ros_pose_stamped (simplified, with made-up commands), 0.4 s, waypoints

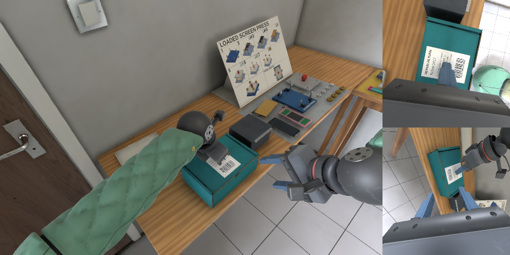R 650 -34 189, 70 14 -70, 69 13 71, 60. L 821 5 99, 11 -41 -90, -98 -19 -3, 0. Base. Camera 462 251 639, 67 -30 -68, -48 -87 -9
right_pose: {position: {x: 0.6502, y: -0.0343, z: 0.1891}, orientation: {x: 0.586, y: 0.713, z: 0.299, w: 0.242}}
right_gripper: {position: 0.0600}
left_pose: {position: {x: 0.8212, y: 0.0054, z: 0.0994}, orientation: {x: 0.750, y: -0.624, z: 0.178, w: 0.126}}
left_gripper: {position: 0.0000}
base: {forward: 0.0000, left: 0.0000, turn_left: 0.000}

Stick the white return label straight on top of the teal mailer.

right_pose: {position: {x: 0.6486, y: -0.0351, z: 0.1907}, orientation: {x: 0.586, y: 0.713, z: 0.298, w: 0.242}}
left_pose: {position: {x: 0.8184, y: 0.0053, z: 0.0912}, orientation: {x: 0.750, y: -0.624, z: 0.177, w: 0.127}}
left_gripper: {position: 0.0013}
